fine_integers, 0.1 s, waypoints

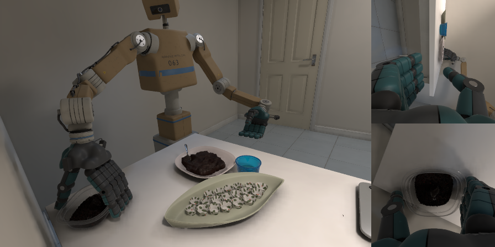R 445 -736 34, 14 -15 -98, 76 65 0, 156, tips 0 -96 180, 43 93 184, 14 93 184, -14 93 184, -43 93 184. L 549 46 26, 10 -97 -21, 3 -20 98, 53, tips 0 41 181, 43 -38 184, 14 -38 184, -14 -38 184, -43 -38 184. Camera 971 -837 403, -68 66 -33, 72 69 -8
44523,-73563,3387,12299,26786,-1231,15640,0,-9648,18040,4273,9322,18375,1424,9323,18375,-1424,9322,18375,-4273,9322,18375,54926,4558,2628,17754,997,711,5324,0,4075,18068,4273,-3830,18365,1425,-3830,18365,-1424,-3830,18365,-4273,-3830,18365

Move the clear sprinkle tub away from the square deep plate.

44373,-73126,8390,12181,26829,-1195,15640,0,-9614,18044,4273,9360,18283,1424,9377,18391,-1424,9277,18387,-4273,9277,18387,54827,4558,2724,17869,917,726,5369,0,4141,18041,4273,-3775,18369,1424,-3755,18348,-1424,-3844,18305,-4273,-3844,18305
